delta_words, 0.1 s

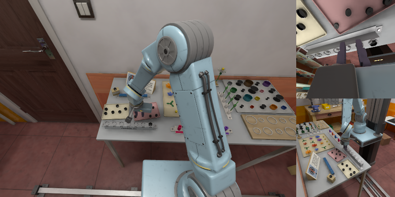R -58 618 395, 0 100 0, 99 0 -14, 23. Base. Camera 698, 0 77 63, 100 0 0

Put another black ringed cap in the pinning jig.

R left 53 down 9 away 44 cw 5
